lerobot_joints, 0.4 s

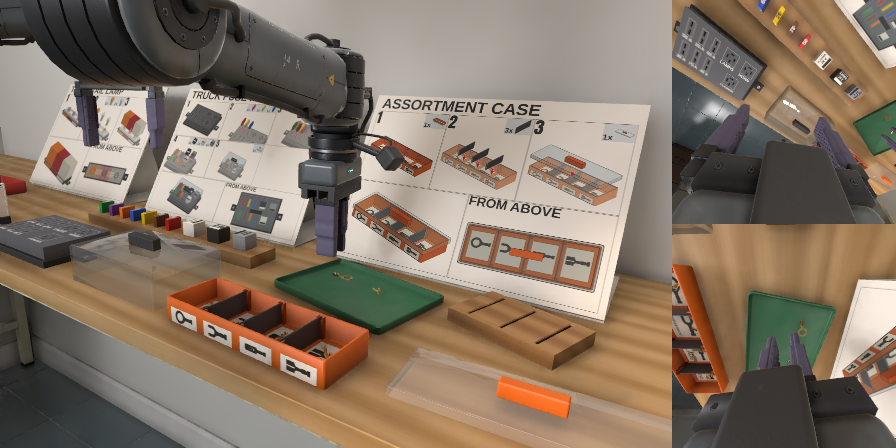R joints 7 1 1 80 -24 -86 -69, 463 -234 64, 0 0 -100, 100 2 0, 19. L joints 5 3 -28 104 16 -108 32, 419 100 193, 0 0 -100, 34 -94 0, 94. Torso joints 677. Base. Camera -142 -516 281, 88 40 -27, 42 -91 2
{"right_j1.pos": 6.7, "right_j2.pos": 1.5, "right_j3.pos": 1.5, "right_j4.pos": 79.6, "right_j5.pos": -23.8, "right_j6.pos": -86.2, "right_j7.pos": -68.9, "right_grip.pos": 20, "left_j1.pos": 5.4, "left_j2.pos": 2.7, "left_j3.pos": -27.6, "left_j4.pos": 103.6, "left_j5.pos": 16.1, "left_j6.pos": -107.8, "left_j7.pos": 31.7, "left_grip.pos": 100, "t1.pos": 677.0, "forward.pos": 0.0, "left.pos": 0.0, "turn_left.pos": 0.0}

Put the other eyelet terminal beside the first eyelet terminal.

{"right_j1.pos": 13.5, "right_j2.pos": 2.7, "right_j3.pos": -3.6, "right_j4.pos": 67.7, "right_j5.pos": -20.3, "right_j6.pos": -80.3, "right_j7.pos": -66.8, "right_grip.pos": 24, "left_j1.pos": 5.4, "left_j2.pos": 2.7, "left_j3.pos": -27.5, "left_j4.pos": 103.6, "left_j5.pos": 16.1, "left_j6.pos": -107.8, "left_j7.pos": 31.6, "left_grip.pos": 100, "t1.pos": 677.0, "forward.pos": -0.1, "left.pos": 0.0, "turn_left.pos": 0.0}
